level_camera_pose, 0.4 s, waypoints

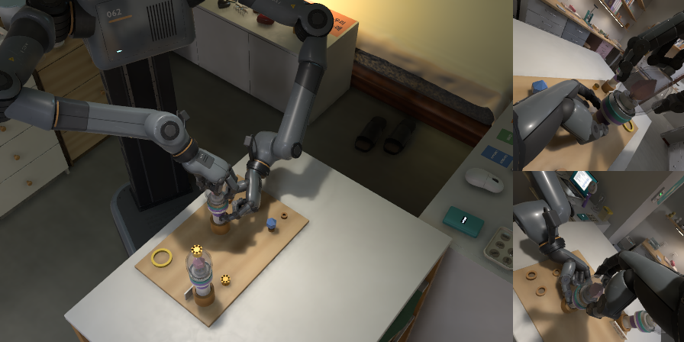R -111 1104 895, 0 100 0, 95 0 -31, 50, tips 14 12 124, 26 79 125, 6 78 125, -14 43 56. L -103 1203 899, -87 34 -37, -45 -19 88, 14, tips 16 -26 123, 25 -67 124, 6 -45 63, -14 -43 57. Camera 1279, -1 76 65, 100 1 0
R472776474500600500595500469050t500500500i500500500m500500500r500500500 L474801475413534463455481588014t500500500i500500500m500500500r500500500

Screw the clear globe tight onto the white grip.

R472776474501600499576499435035t507525496i499486498m500487497 L474801474414534463455481587000t509461484i497538480
